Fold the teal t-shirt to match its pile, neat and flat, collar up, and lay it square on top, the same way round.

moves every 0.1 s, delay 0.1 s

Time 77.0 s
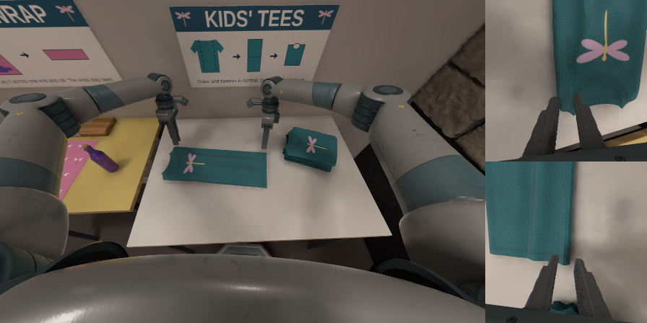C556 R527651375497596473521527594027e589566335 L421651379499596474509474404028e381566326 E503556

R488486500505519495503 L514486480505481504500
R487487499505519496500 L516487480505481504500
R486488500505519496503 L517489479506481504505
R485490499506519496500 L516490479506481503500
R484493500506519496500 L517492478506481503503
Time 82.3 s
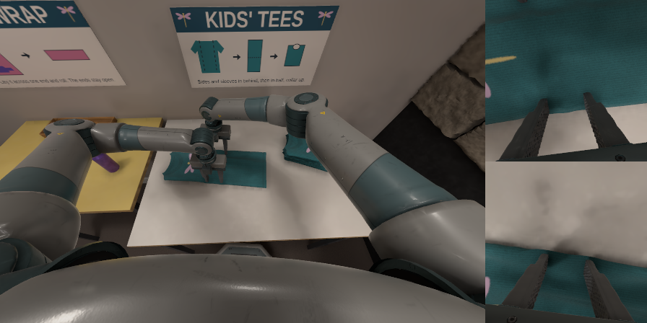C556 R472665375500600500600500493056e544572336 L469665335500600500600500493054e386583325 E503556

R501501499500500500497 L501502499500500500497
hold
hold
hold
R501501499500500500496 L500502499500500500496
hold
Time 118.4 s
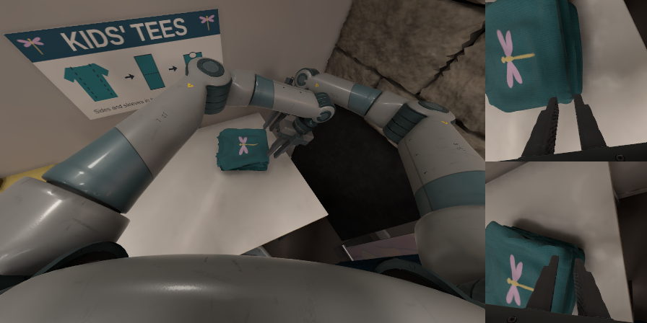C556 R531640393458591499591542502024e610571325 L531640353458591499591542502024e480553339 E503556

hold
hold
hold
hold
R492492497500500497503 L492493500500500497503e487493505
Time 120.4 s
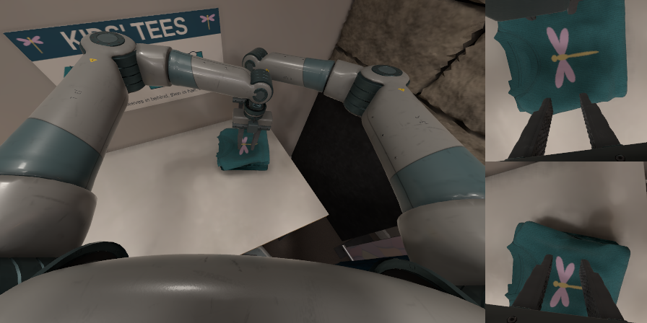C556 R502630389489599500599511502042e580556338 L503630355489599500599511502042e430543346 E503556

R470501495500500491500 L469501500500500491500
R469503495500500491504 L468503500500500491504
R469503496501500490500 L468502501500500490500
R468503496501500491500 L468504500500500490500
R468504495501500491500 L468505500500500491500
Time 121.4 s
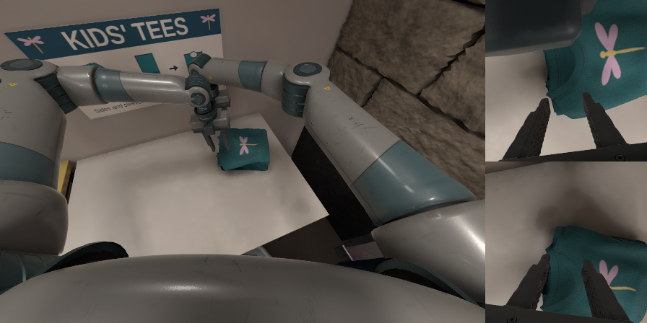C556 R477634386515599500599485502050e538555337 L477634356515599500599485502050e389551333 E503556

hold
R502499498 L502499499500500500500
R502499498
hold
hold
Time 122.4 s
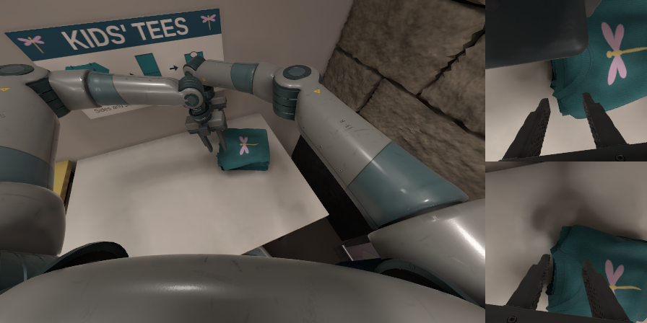C556 R475635386517599500599483502050e532555336 L476634356517599500599483502050e385552330 E503556

hold
R501504498 L501504498
R501509499 L501510498500500501497e503502502
R501516499500500501500 L501516499
R500520499500500502497 L500520500500500502500
R500523499 L500523499
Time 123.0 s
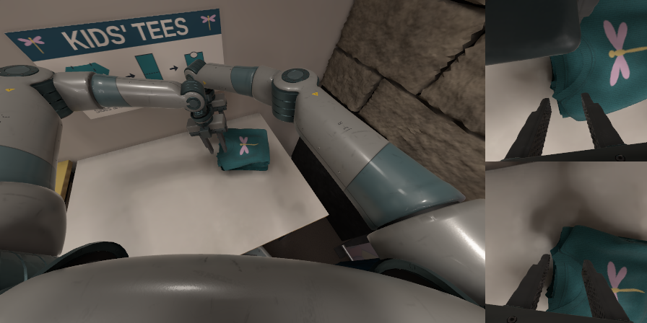C556 R475638386516599500599484502049e532557335 L476638356516599500599484502047e386553331 E503556

R500524498501500502500 L500524499500500502500
R500524498 L500525499
R500523499501500502500 L501524498501500502497
R500521498 L501521499
R500518498500500502497 L501517499
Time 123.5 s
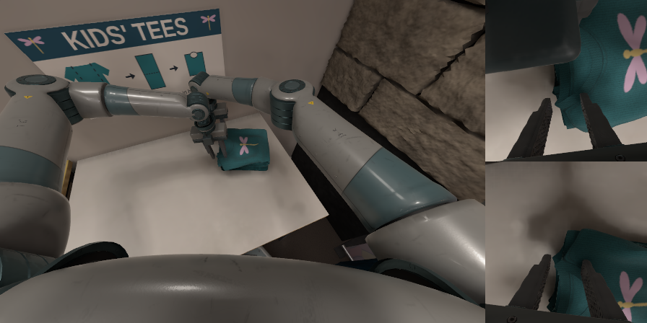C556 R474648386514599500599486502047e532563335 L476648356514599500599486502044e388558331 E503556

R501511498 L500511499500500501500
hold
hold
R500508499 L500507499
hold
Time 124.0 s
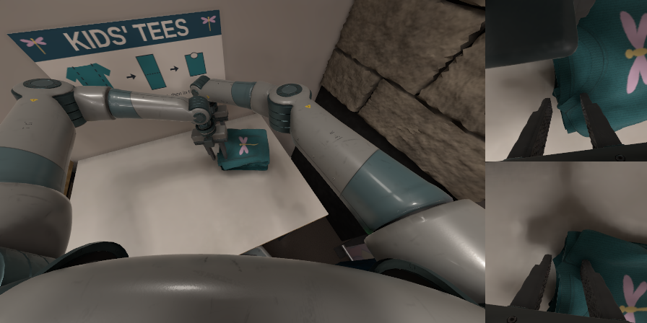C556 R474650387514599501599486502045e531565335 L476650357514599501599486502044e388560333 E503556

hold
hold
hold
R500505498 L500504499
R500502498 L500501499
R500501498
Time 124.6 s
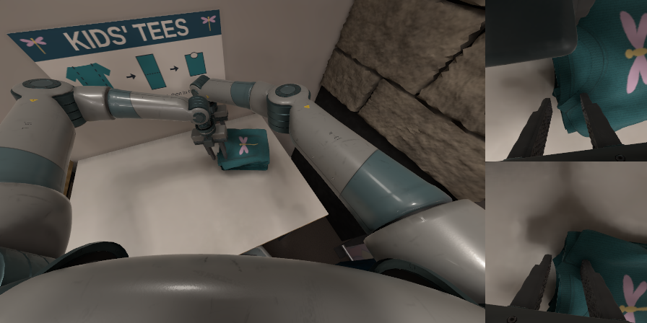C556 R474650387514599501599486502045e530565335 L475650357514599501599486502044e388560333 E503556

R500502498500500502496 L500501499500500502497
R501502498500500501500 L501501499500500501500
R502502498500500500496 L502502499500500499495
R503502499500500499500 L502502499
R503502499500500498495 L502502499500499498496
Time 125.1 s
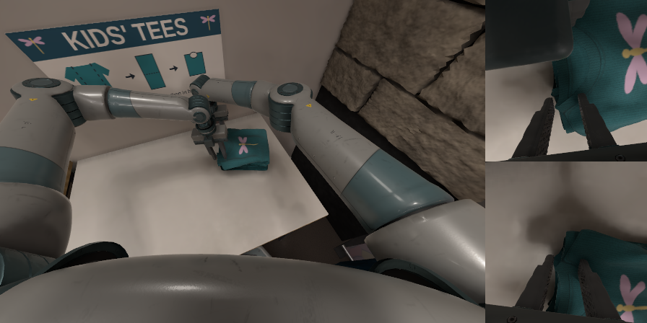C556 R475650387514599501599486501038e531565335 L476650357514599501599486501037e388560332 E503556

R503502499500499498500 L503502499500500498500
R503502498500499498495 L503502499500500498495
R504502498 L503502499500500498500
R503502499500500499495 L503502499500500499496
R504502499 L503501499
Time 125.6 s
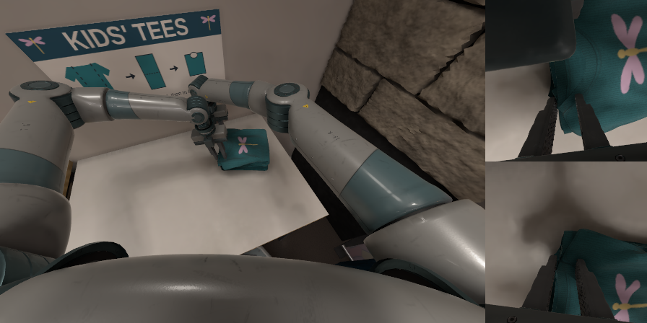C556 R476650387518598501598482502029e529564334 L477650357518598501598482502028e387561331 E503556

R503502499500500500496 L503501499500500500495
R504502498 L504501499
R504502498500500500494 L504501499500500500496
R505501499 L504501499
R505502499500500500495 L504501499499500501495
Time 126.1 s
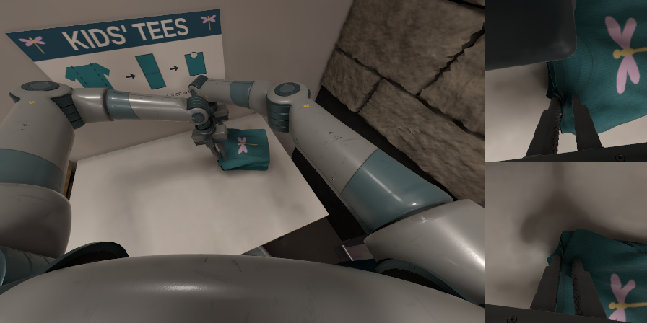C556 R477650387519598501598481502018e530564334 L478650357519598501598481501018e387561331 E503556

R506502499 L504501499
L504502499
R505502499 L503502499500500500500
hold
hold
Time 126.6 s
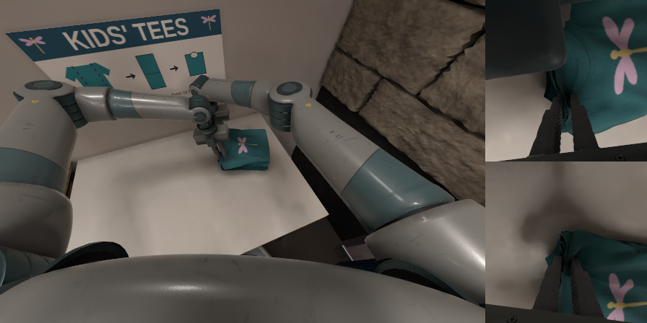C556 R478649387519598501598481502015e531564335 L479649357519598500598481502013e389561332 E503556

hold
hold
R505502499500500500493 L503501498500499500493
R507502499500500500493 L504501498500499500493
R506502499500500500495
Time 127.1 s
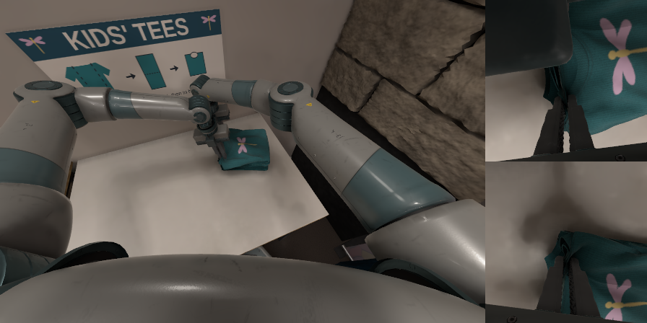C556 R478649387519598501598481502009e531564335 L480649357519598501598481502007e389561332 E503556

R505503499500500500495 L503501499
hold
hold
R503503499
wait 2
R505499499 L503497498
R507494499500501501500 L505492498500501501500e505492504
R510490500 L507488498
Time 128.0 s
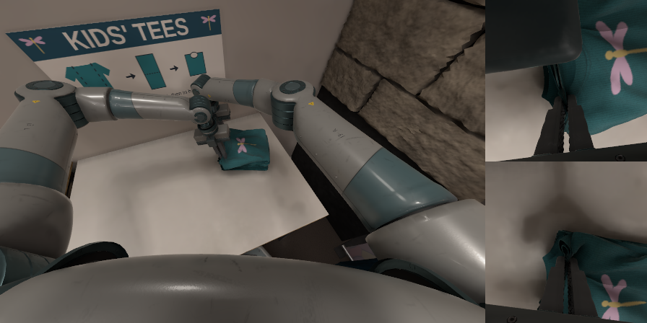C556 R479648386519598501598481502006e533564335 L480649357519598501598481502007e389561332 E503556

R512488500 L510486499500500502500
R514486499499500501500 L512484499
R514483499500500502500 L513483499500500502500
R515481499500500502500 L514481498
R516480499500500502500 L515481498500500502500
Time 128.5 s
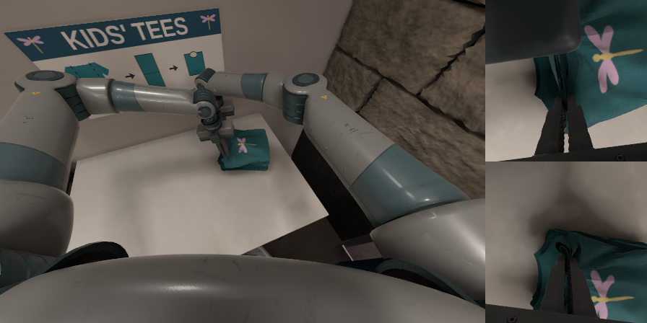C556 R483643386517599500599483502005e539560337 L484643356517599501599483502006e392557334 E503556

R517479499500500502500 L518479499500500502500
R518478499500500502500 L519479499499500502500
R520477499500500502500 L520478499499500502500
R521477499500500502500 L520477499500500502500
R522476499500500502500 L521476499500500503500
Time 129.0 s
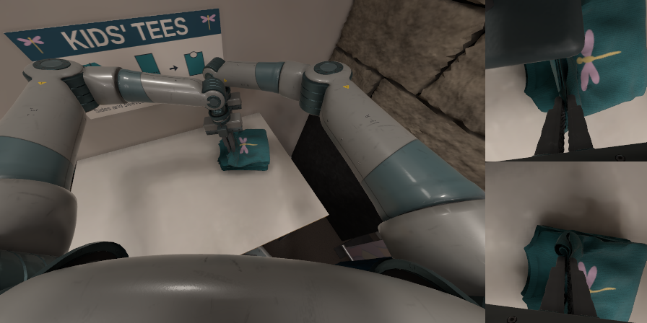C556 R490635386514599501599486502005e550555339 L490635356514599500599486502006e399553337 E503556

R523475499500500503500 L522475499
R523475499 L523474499500500503500
R524475499499500503500 L524474499500500503500
R524474499 L524474499500500503500e530483509
R525474499500500503500 L524474499500500502500e529481507
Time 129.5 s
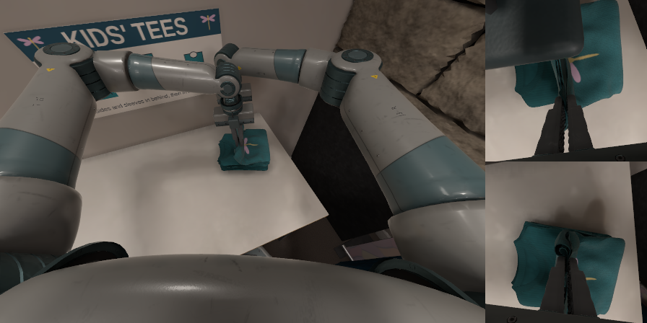C556 R498626387511599501599489502005e561549340 L499625356510599500599490502006e408547341 E503556

R524474499500500503500 L524474499500500502500
R524474499500500503500 L524475499500500502500
R524473500 L525474499500500503500
R524474499500500502500 L524474500
R523475499500500502500 L524475498500500503500
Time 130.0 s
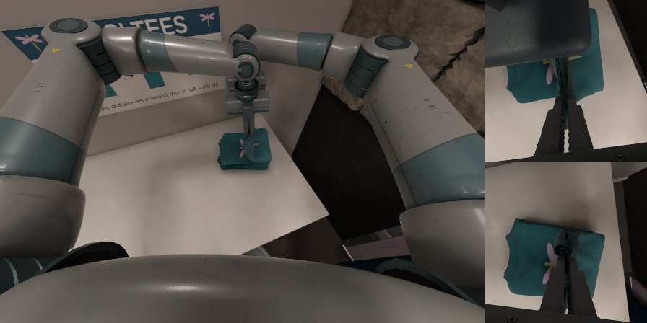C556 R508614387507600500600493502005e573543339 L509614357507600500600493502006e419538344 E503556

R523476499500500503500 L523475499
R523477499 L522477499500500502500
R522477499500500502500 L522478499500500502500
R521478500500500502500 L520478499500500502500
R520479499500500502500 L520479499500500502500
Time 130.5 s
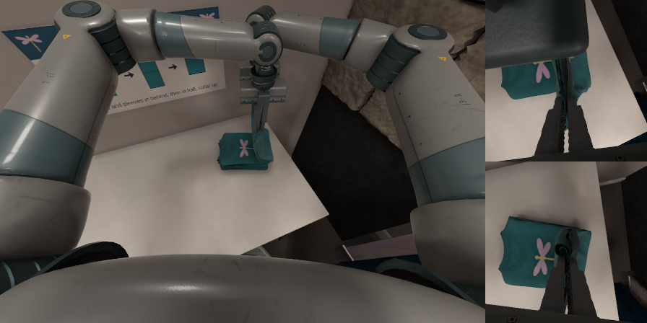C556 R517605387504600500600496502005e583538337 L518605357504600500600496502006e430532345 E503556

R518481499500500502500 L518480499500500502500
R517482499 L517482499500500502500
R515483499500500502500 L515483499
R514484499 L514485499500500501500
R512486499 L512487499500500501500
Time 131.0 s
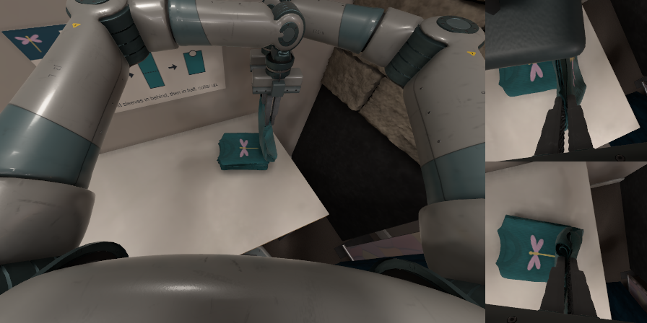C556 R524598387501600500600499502005e590535335 L525598357501600500600499502006e439527344 E503556

R510488499500500501500 L510488499
R507492499 L506492499
L503495499
hold
hold
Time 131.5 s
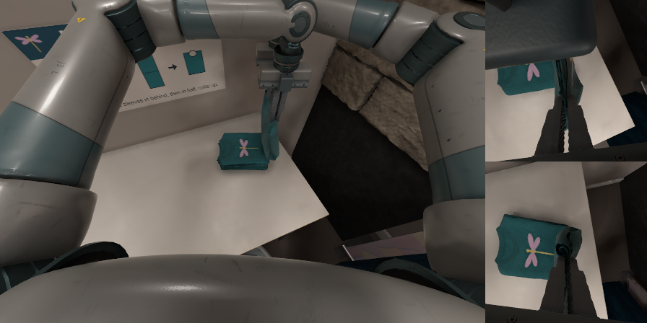C556 R528594387500600500600500502005e594533333 L528594357500600500600500502006e444525344 E503556

hold
hold
R499499499
R498499500
hold
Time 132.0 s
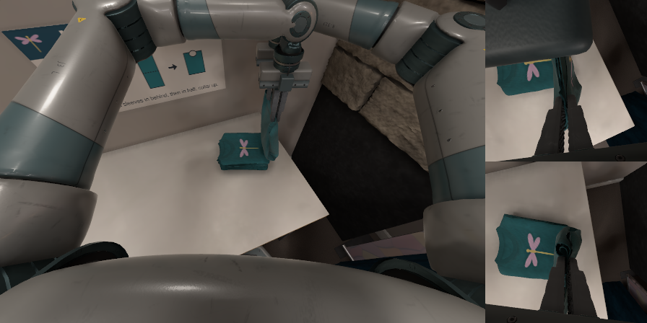C556 R528594387500600500600500502005e594533333 L528594357500600500600500502006e444525344 E503556

hold
hold
hold
hold
hold
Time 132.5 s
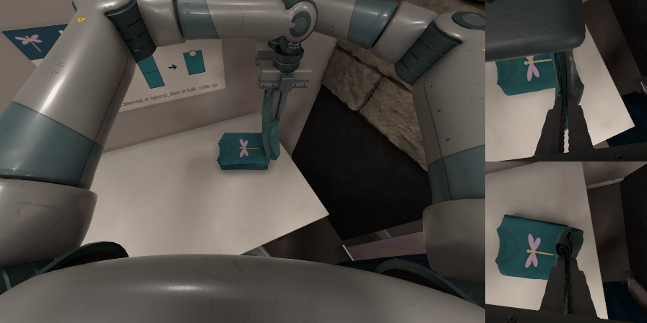C556 R527594387500600500600500502005e594533334 L528594357500600500600500502006e444525344 E503556

hold
hold
hold
hold
hold
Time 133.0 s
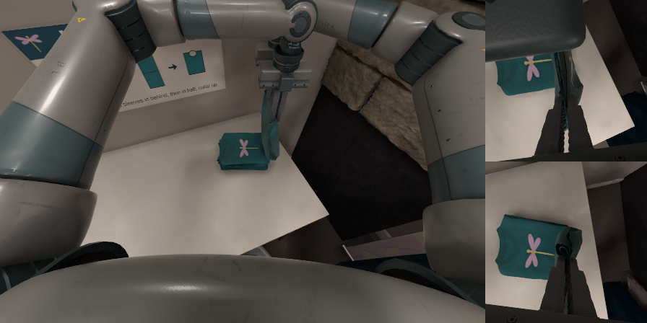C556 R527594387500600500600500502005e594533334 L528594357500600500600500502006e444525344 E503556

hold
hold
hold
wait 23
R500487499 L499488498
R500478494 L499478494
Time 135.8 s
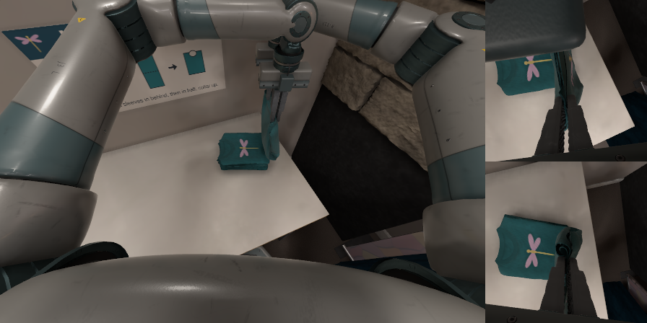C556 R527594387500600500600500502005e594533334 L528594357500600500600500502006e444525344 E503556

R500477470 L500477470
R500486449 L500486449
R500494469 L500494469
R500497510 L499497510e502500500
R499499550 L498499550
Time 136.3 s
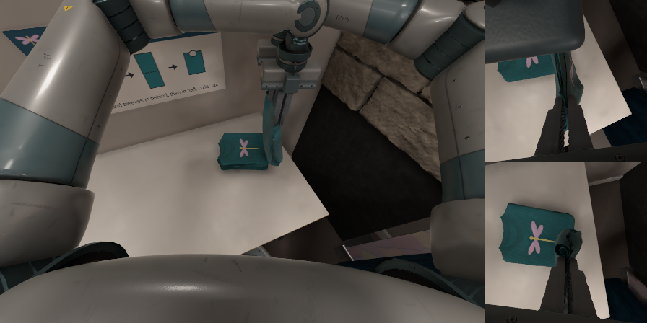C556 R527588377500600501600500502005e599530332 L528588347500600501600500502006e443521344 E503556

R497502569 L496501570
R497501569 L496501568
R498499530 L498500530
R500497483 L500498482
R502497443 L501498443e492493499
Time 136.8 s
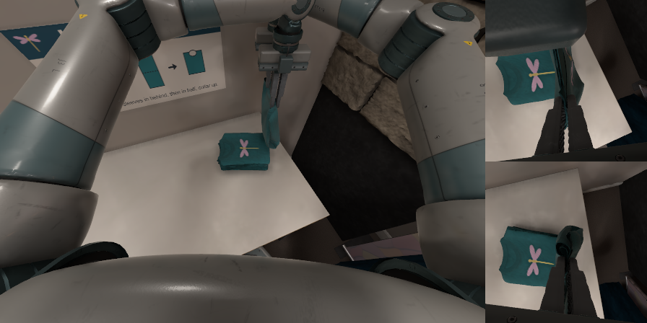C556 R527589397500600499600500502005e585531335 L528589367500600499600500502006e447524342 E503556

R503497425 L502497426e492490498
R502498429 L501498430e496491498
R500500469 L499500471e500497499
R499500516 L498500517e502505501
R497500553 L497500554
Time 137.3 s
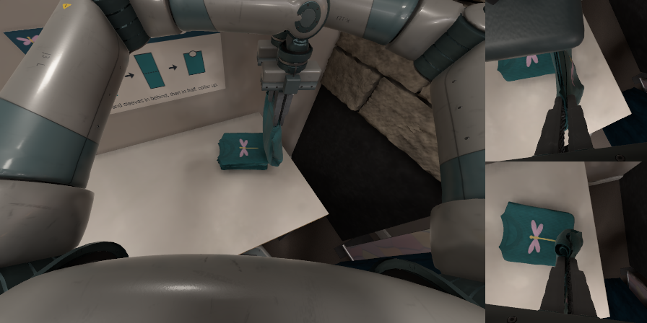C556 R527588377500600501600500502005e599530332 L528588347500600501600500502006e443520344 E503556

R497501569 L497500569
R497500567 L496500566
R499498529 L498499528
R501497483 L499498483
R502497444 L501498444e493493499
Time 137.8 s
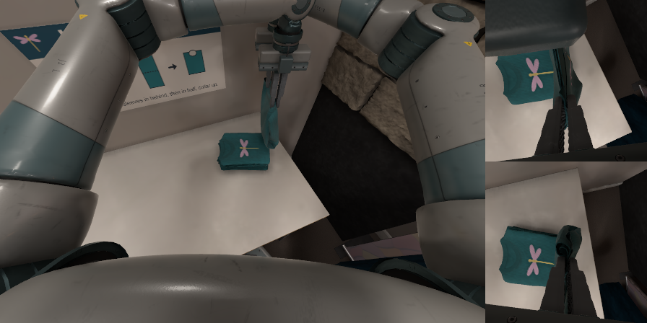C556 R527589397500600499600500502005e585531335 L528589367500600499600500502006e446524342 E503556

R502497426 L502497427e493490498
R502498429 L502498430e497488497
R500500469 L499499470e500496499
R499500515 L498500516
R497500553 L497500553
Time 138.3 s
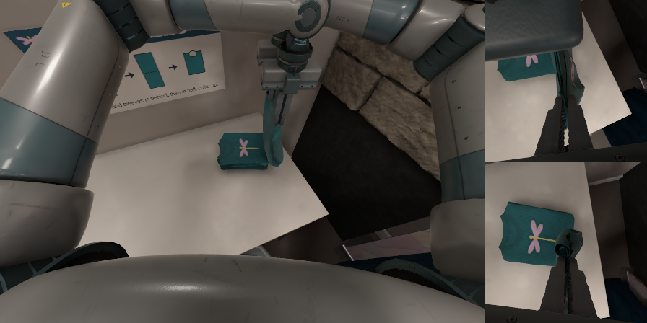C556 R527588377500600501600500502005e599530332 L528588347500600501600500502006e443520344 E503556

R496501569 L496501569
R497500567 L496500567
R499498529 L498498529
R501497482 L500498483e499499500
R502497444 L501498444e491491498
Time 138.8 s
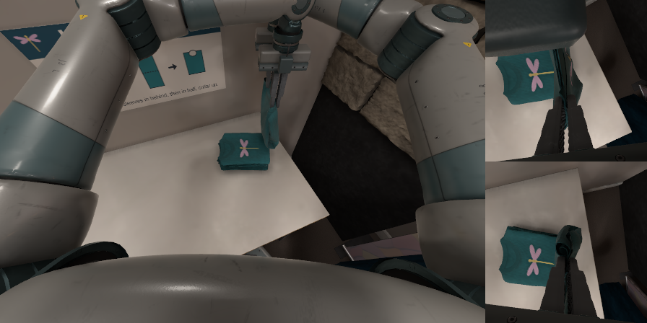C556 R527589397500600499600500502005e585531335 L528589367500600499600500502006e447524342 E503556

R503497426e544496486 L502498426e492490498
R502498429 L501498430
R500500469 L499499470
R499501515 L498500517
R497501553 L497500554
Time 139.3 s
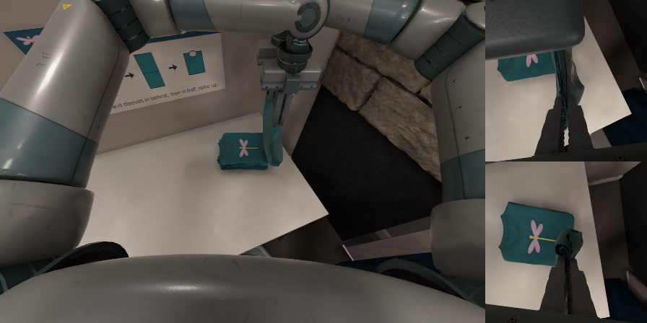C556 R527588377500600501600500502005e599530332 L528588347500600501600500502006e443520344 E503556

R497501569 L496501569
R497499567 L496500567e514509502
R499498529 L498498529
R500497483 L500497483
R501497456 L500497456
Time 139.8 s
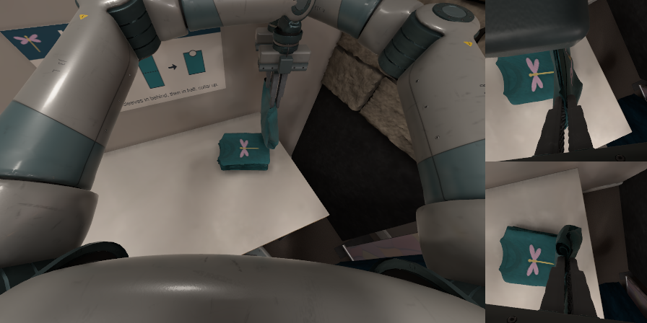C556 R527589397500600499600500502005e585531335 L528589367500600499600500502006e447524342 E503556

R501496460 L501497461
R501498478 L500498479
hold
hold
hold
